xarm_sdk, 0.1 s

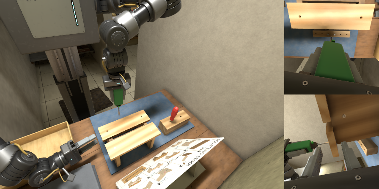R 508 -48 146, -8 100 0, 0 0 -100, 41. L 445 115 283, -1 2 -100, -29 -96 -1, 42. Base. Camera 850 -86 723, -56 48 -68, 58 81 9
right.set_servo_cartesian([508.2, -48.4, 146.4, -90.0, -0.2, 4.4])
right.set_gripper_position(313)
left.set_servo_cartesian([445.2, 114.6, 282.7, -179.2, 0.9, -17.0])
left.set_gripper_position(323)
base.move(0.0, 0.0, 0.0)

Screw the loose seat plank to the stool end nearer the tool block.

right.set_servo_cartesian([508.7, -48.6, 145.7, -90.0, -0.2, 4.4])
left.set_servo_cartesian([434.3, 132.2, 244.6, -179.9, 0.0, -16.5])
left.set_gripper_position(247)
base.move(-0.1, 0.0, 0.0)
